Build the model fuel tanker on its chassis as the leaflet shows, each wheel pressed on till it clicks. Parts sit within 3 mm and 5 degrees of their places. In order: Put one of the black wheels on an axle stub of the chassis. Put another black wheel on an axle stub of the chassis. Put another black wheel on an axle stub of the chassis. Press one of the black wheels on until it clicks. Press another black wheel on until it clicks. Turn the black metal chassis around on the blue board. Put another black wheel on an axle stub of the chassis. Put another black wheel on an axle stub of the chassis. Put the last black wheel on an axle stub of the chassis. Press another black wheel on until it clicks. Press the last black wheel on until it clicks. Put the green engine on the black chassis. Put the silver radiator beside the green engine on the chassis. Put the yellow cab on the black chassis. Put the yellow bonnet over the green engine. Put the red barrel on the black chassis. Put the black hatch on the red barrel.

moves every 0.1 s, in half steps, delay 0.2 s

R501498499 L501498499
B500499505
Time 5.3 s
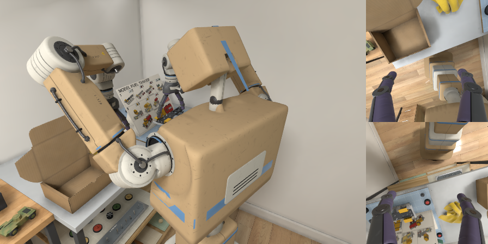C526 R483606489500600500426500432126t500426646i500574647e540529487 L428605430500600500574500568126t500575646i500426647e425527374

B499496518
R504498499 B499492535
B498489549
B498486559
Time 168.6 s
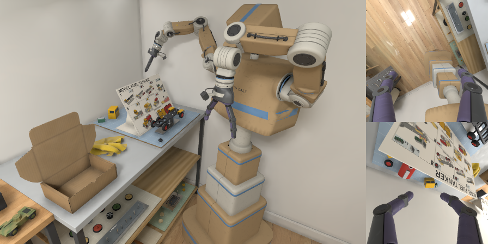C526 R434590619457588478511481403056t500463646i500536646e522521624 L530589423501600500446500584126t500575646i500426647e581517406

R480500580511496505500
R481504579511496505500
R483514568510498507500
R484526559507500507500
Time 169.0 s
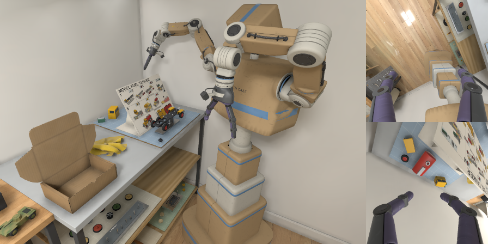C526 R428591638456588482517488402056t500463646i500536646e515524623 L530589423500600500446500584126t500575646i500426647e581517406

R488542547507502507500
R492556531506504509500
R494568520503506509500
R496578514503508509500
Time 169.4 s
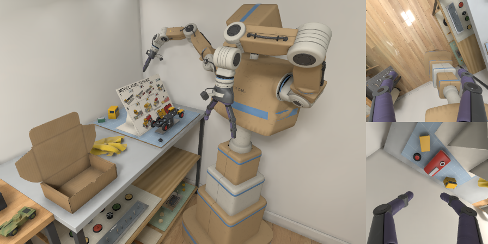C526 R425599650452587486517494402056t500463646i500536646e509531625 L530589423501600500446500584126t500575646i500426647e581517406

R496584509503508509500
R496584509503508509500
R496584509503508509500e492546512
R496582509502508508500
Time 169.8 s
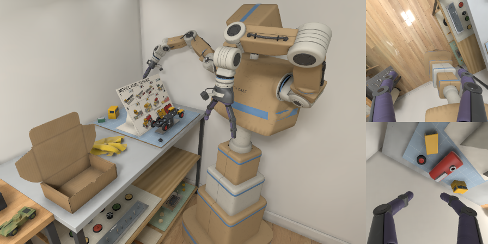C526 R423617653446583490513497401056t500463646i500536646e510541630 L530589423501600500446500584126t500575646i500426647e581517406

R499582509502508508500
R498584511503508509500
R498578511503506509500
R497570508502506508500
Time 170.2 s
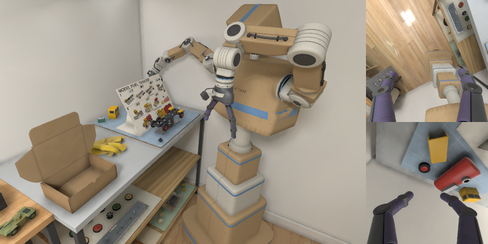C526 R421636656440580494508499400056t500463646i500536646e509552633 L530589423501600500446500584126t500575646i500426647e581517406

R498552506502506508500
R501536503
R503518502
hold
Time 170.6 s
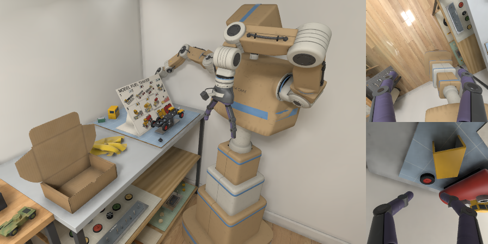C526 R420650657436577497504500400056t500463646i500536646e504562632 L530589423501600500446500584126t500575646i500426647e581517406

hold
hold
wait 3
R497506498500502500500
R489516498
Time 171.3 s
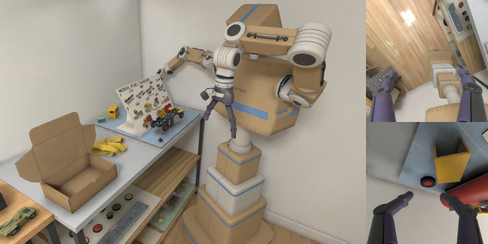C526 R420652658436576498504500400056t500463646i500536646e503565631 L530589423501600500446500584126t500575646i500426647e581517406

R484526494
R483532496
R485530497
R491524496
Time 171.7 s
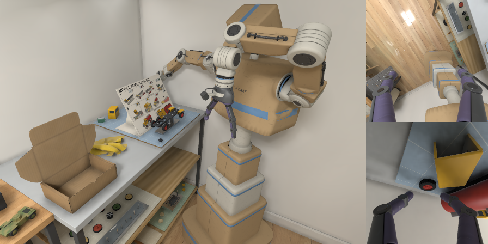C526 R417658657436577498503500400056t500463646i500536646e500569629 L530589423501600500446500584126t500575646i500426647e581517406

R495518497
R499512497
hold
hold
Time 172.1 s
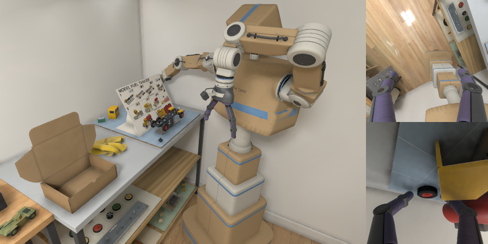C526 R414663657436577498503500400056t500463646i500536646e495578625 L530589423501600500446500584126t500575646i500426647e581517406

R503496499
hold
hold
Rt500505500i500495500
